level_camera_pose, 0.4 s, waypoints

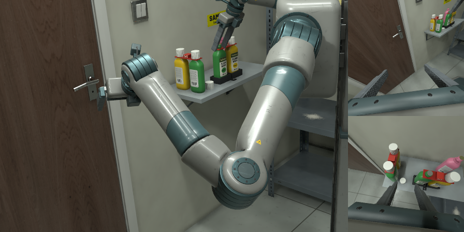R 157 483 1948, -36 89 29, 66 3 75, 60. L -183 442 1203, -30 58 76, 95 11 29, 128. Base. Camera 682, -3 38 93, 100 9 0
R539621737464589529566503575060 L454610551470558576595511529128 B500500500

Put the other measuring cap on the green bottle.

R534638740443580519534502594063
